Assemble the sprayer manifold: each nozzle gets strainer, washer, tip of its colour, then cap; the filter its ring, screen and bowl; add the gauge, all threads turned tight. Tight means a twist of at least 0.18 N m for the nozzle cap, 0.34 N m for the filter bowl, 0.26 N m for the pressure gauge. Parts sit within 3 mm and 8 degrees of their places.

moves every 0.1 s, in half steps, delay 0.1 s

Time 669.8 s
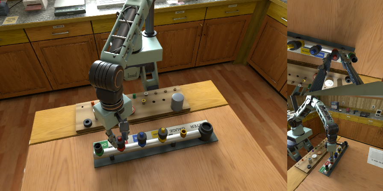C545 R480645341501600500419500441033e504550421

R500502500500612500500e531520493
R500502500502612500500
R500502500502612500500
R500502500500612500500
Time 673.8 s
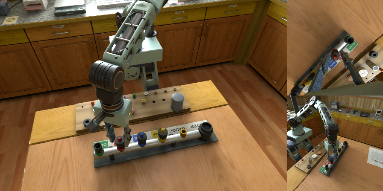C545 R480645341501600500402501521043e510553420

R502502500500386500500
R500500500500386500500
R500500500500386500500e474486504
R500498500500390500500
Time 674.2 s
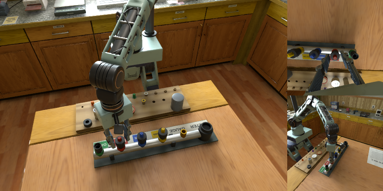C545 R480645341500600500421500439043e504549421

R500500500500396500500
R500500500500404500500
R500500500500428500500e486496500
R500500500500452500481
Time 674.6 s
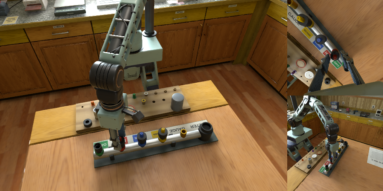C545 R479645341500600500489500401043e498547421

R500500500500476500500
hold
hold
hold
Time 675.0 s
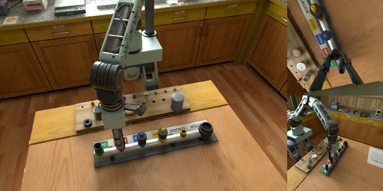C545 R479645341500600500511500401034e497546421

hold
hold
hold
R500500500500530500500
R500500500500564500500
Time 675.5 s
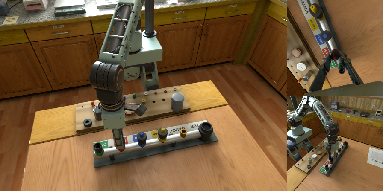C545 R479645341500600500511500401033e497546421

R500500500500588500500
R500500500500602500500e530514495
R500500500500612500500
R500500500500614500500
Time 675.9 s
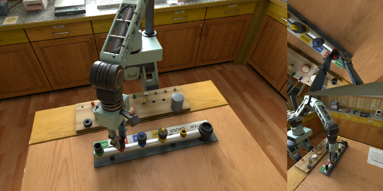C545 R480645341501600500451500413033e502548421

R500500500500612500500
R500500498500610500500e529520494
R500500498500612500500
R500500498500614500500
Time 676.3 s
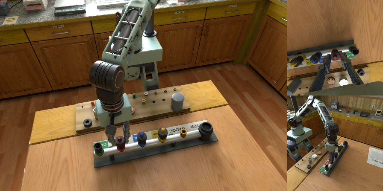C545 R480646341501600500402501480033e508552420

R500500498500610500500
R498500498500610500500e525524492
R498500498500614500500
R498500498500614500500
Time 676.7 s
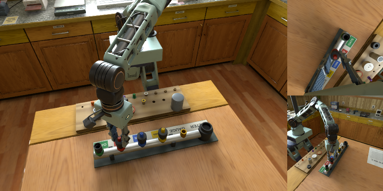C545 R480646341501600500421501562033e513556419

R498500500500614500500e523524494
R498500500500612502500
R498500500500610502500
R498500500500612502500e519526495
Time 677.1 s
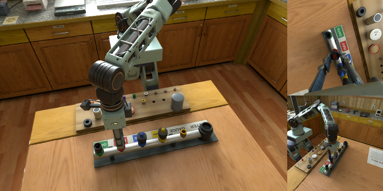C545 R480646341501600500496500600033e518561418

R498500500500612502500
R498500500500614502500
R498500500500614500500e515526494
R498500500500612500500
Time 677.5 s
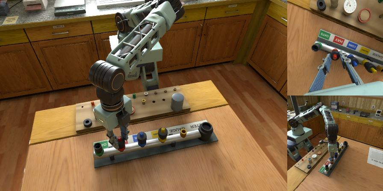C545 R480646341501600500573499569033e522566417

R498500502502604502500
R498500502502594502500e511524494
R500500502500574500500
R500500502500550500510
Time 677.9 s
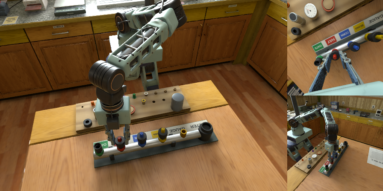C545 R480646341501600500600499496033e524571415

R500500502500524500500
R500500500500508500500
hold
R500500500500494500500
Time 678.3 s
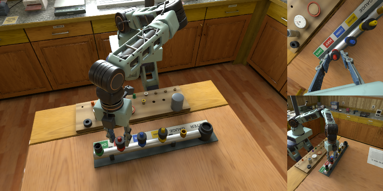C545 R480646341501600500596499473043e525572415

R500500500500470500500
R500500500500440500500
R500500500500414500500e492488501
R500500500500398500500
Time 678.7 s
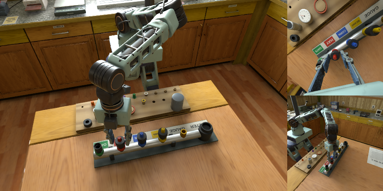C545 R480646341501600500600499496043e524571416

R500500500500392500500
R500498500500388500500e488478504
R500498500500386500500
R500500500500390500500
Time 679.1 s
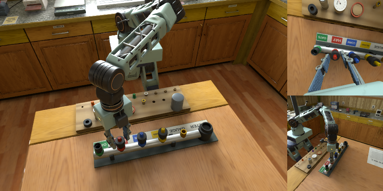C545 R480646341501600500571499570043e522566417

R498500500500388500500e483478505
R500500500500390500500
R502500500500392500500
R500498500500388500500e481478505
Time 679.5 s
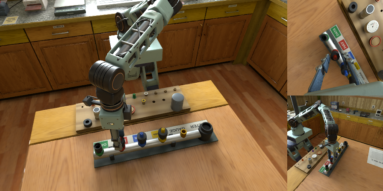C545 R480646341501600500495500600043e518561418

R498500500500388500500
R500500500500390500500
R500500500500388500500e478480503
R500500500500390500500
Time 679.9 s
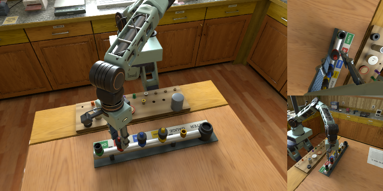C545 R480646341501600500422501562043e513556419

R500500500502388500500
R500500500500390500500e476484504
R500500500500390500500
R500500502500388500500
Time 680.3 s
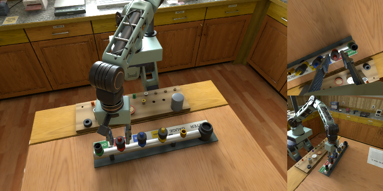C545 R480646341500600500401500483043e508552420

R498498500500390498500e474486504
R500500500500390500500
R502500500500390500500
R500500500500392500500
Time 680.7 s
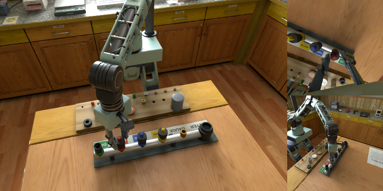C545 R480646341500600500448500414043e502549421

R498500500500394500500
R500500500500406500500e482494501
R500500500500428500500
R500500500500454500481
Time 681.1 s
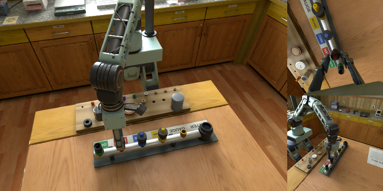C545 R479646341500600500524500403043e496546421

R500500500500476500500
hold
hold
hold
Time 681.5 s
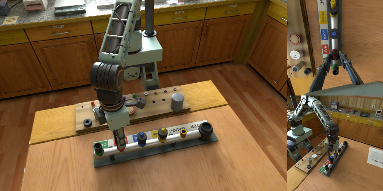C545 R479646341500600500545500411033e495546422

hold
hold
hold
R500500502500530500500
R500500502500562500500
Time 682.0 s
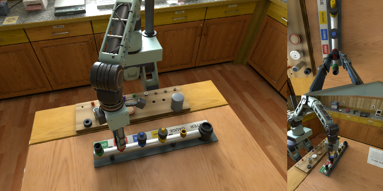C545 R479646341500600500542500409033e495546422

R500500500500586500500
R500500500500602500500e528512496
R502500500500610500500
R502500500500610500500
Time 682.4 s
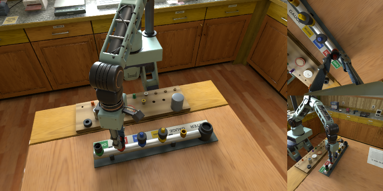C545 R479646341500600500474500403033e499547421

R500500500500610500500e530514495
R500500500500610500500
R500500500500610500500
R500500498500612500500
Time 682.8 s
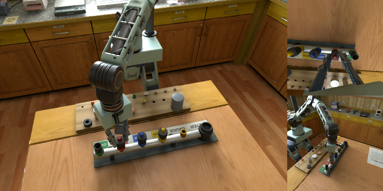C545 R480646341501600500411501455033e505550420

R500500498500610500500e529522494
R500500498500610500500
R500500498500612502500
R500500498500610502500
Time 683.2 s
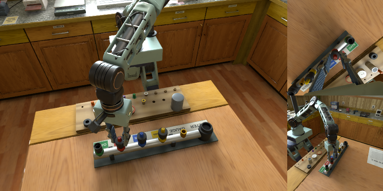C545 R480646341501600500407501537033e511554419

R498500498500610500500e523524494
R498500498500612502500
R498500498500610502500
R498500500500610502500
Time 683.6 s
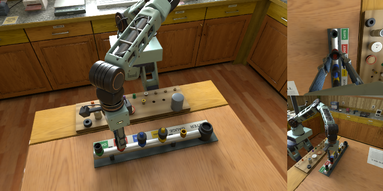C545 R480646341501600500466500594033e516559418

R498500500500610502500e521526493
R498500500500612502500
R498500500500612502500
R498500500500608500500e515526494
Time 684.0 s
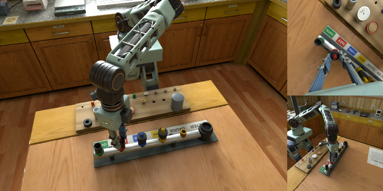C545 R480646341501600500548500588033e520564417

R498500500500592500500
R498500502502578502500
R498500502502572500500
R498500502500568500500e509518495
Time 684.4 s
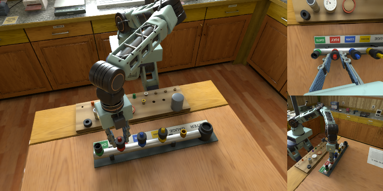C545 R480646341501600500592499539033e523568416

R500500500500488500500
hold
hold
hold
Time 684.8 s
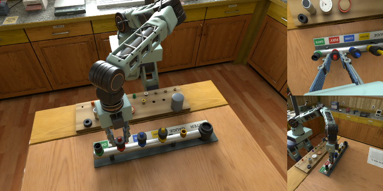C545 R480646341501600500593499537033e523569416

hold
R502500498500518500500
R502500498500536500500
R502500498498538500500
R502500498498532500500
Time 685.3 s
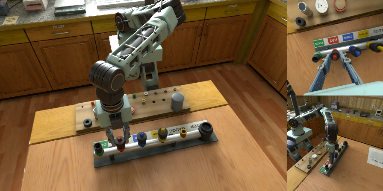C545 R480646341501600500597499525033e523570416

R500500498500518500500
hold
R500500500
hold
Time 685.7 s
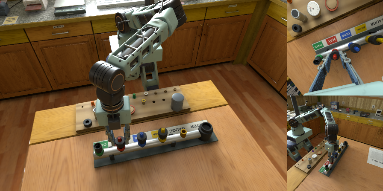C545 R480646341501600500599499512033e524570416

R500500500500502500510
hold
hold
R500500500500502500500
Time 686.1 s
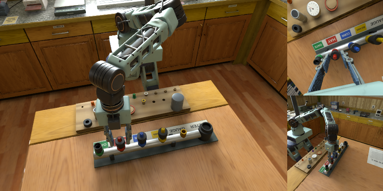C545 R480646341501600500599499511043e524570416

hold
hold
R500480500
R500462500500498500500
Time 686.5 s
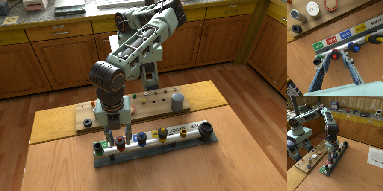C545 R480646341501600500599499510043e524570416

R500454502500488500500
R503458504500472500486
R506468515500442500500e503474518
R511480535500416500500e515466532
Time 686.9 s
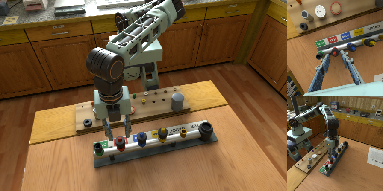C545 R480636341501600500597499526041e522565417

R521488559500400500500
R529490583500396500500
R534492602502400502500
R537494610502410502500e523430600
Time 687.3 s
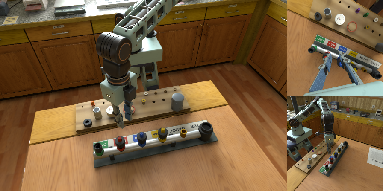C545 R485634356501600499553500585029e527554429

R539498611502410502500
R537502610502406500500
R533510600502400500500
R528518589502398502500
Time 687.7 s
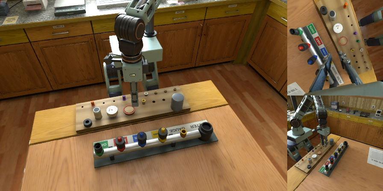C545 R493634381501600499485501599029e528537453

R526528577502394502500e449452566
R522536567502392502500
R518544552502396502500
R514550540502396500500
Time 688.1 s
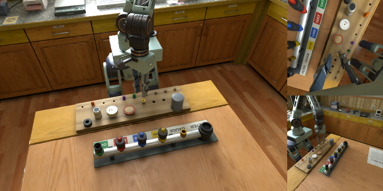C545 R498641397500600499418501557029e516525469

R508552525502404500500
R504550516502418500500e494504477
R503538508502440500500
R503524504500462500500
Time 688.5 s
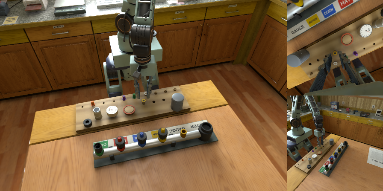C545 R500653402500600500400500492029e509523467

R500512500500482500500
R500504500
hold
hold
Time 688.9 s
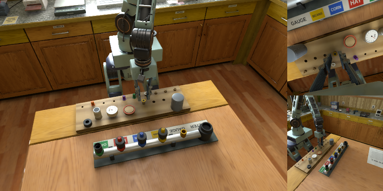C545 R500655402500600500402500480029e510524465

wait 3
R500510500
R498520500
R498522500
R500518500
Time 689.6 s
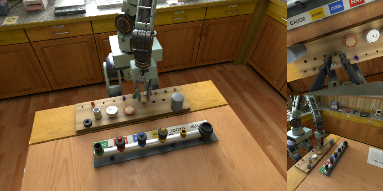C545 R500657402500600500402500480029e511525463

hold
R498502500
hold
R500500500500500498485
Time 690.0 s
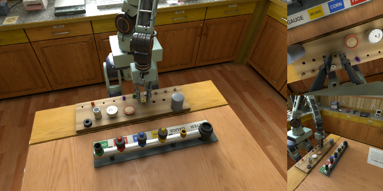C545 R500659402500600500402500480029e512526461

hold
hold
hold
hold
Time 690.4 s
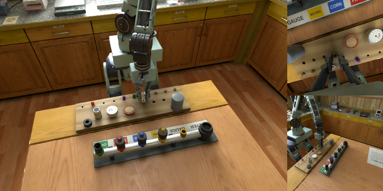C545 R500659402501600500402501481019e511526461

hold
R500500500500500500493
R500500500500500500504
hold
hold
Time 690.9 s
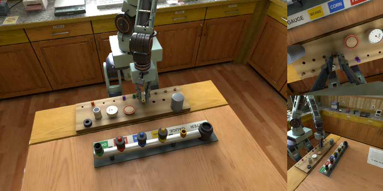C545 R500659402501600500402501481018e511526461

hold
hold
R500480500
R500458498
R497436494500504500500
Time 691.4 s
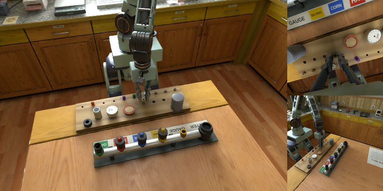C545 R500656402501600500402501480018e510525463

R491422483500510502500
R476416461500514502500e481490519
R460420437500516500500e502502490
R449440419502514500500
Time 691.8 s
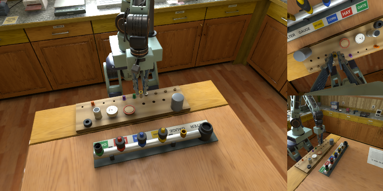C545 R496639396501600500401501488018e503521470

R443462405500514500500
R440482396500512502500
R438494396500510500500
R436500398498510500500
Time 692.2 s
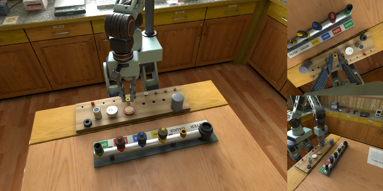C545 R484631375500600501400501498018e509527454

R434500397496510501500e491558402
R438502398496510501500e481562404
R440504400498508500500
R443508405498510500500
